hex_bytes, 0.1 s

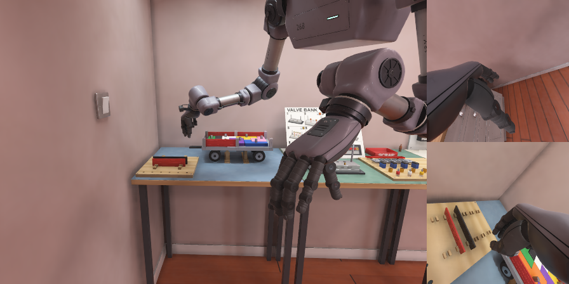R -125 260 1187, 1 100 7, -49 -6 87, 14, tips 15 32 124, 22 61 126, 5 61 125, -11 40 66, -27 37 59. L 155 193 378, 5 100 -8, 95 -2 32, 96, tips 15 12 123, 26 -105 124, 5 -106 125, -16 -106 122, -40 -102 103. Base. Camera 415, 0 24 97, 100 0 0

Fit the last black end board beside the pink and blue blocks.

86D83987C82181D8D4DB9800800800800800800800800800800800800800800800800800800800800800000800800800800800800800800800800800800800800800800800800
